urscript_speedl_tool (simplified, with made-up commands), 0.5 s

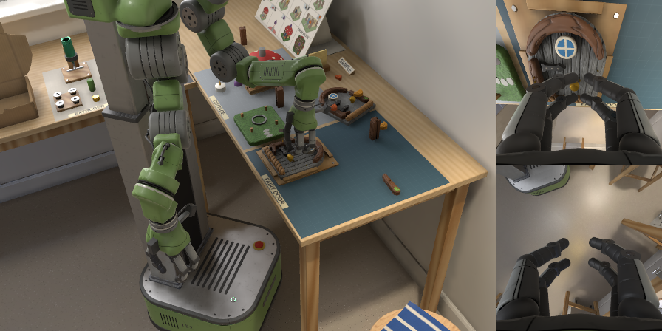R -239 1027 806, 0 100 0, 81 0 -58, 29, tips 18 -22 146, 18 23 147, -18 23 146, -18 -23 146. L 66 1091 1275, -14 99 -6, 41 0 -91, 7, tips 18 14 145, 18 -9 144, -18 -9 144, -18 9 144. Base. Camera 1915, -5 67 74, 100 7 0

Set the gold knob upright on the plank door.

right: speedl(in_tool([0.000, 0.000, 0.000, 0.00, 0.00, 0.00]), a=5)
right: rq_move(195)
right: set_thumb([0.000, 0.000, 0.000])
right: set_index([0.000, 0.000, 0.000])
right: set_middle([0.000, 0.000, 0.000])
right: set_ring([0.000, 0.000, 0.000])
left: speedl(in_tool([-0.008, 0.006, -0.014, -0.19, 0.12, -1.50]), a=5)
left: rq_move(198)
left: set_thumb([0.000, 0.003, -0.001])
left: set_index([0.000, -0.006, 0.001])
left: set_middle([0.000, -0.008, 0.000])
left: set_ring([0.000, 0.008, 0.000])
set_base([0.000, 0.000, 0.000])
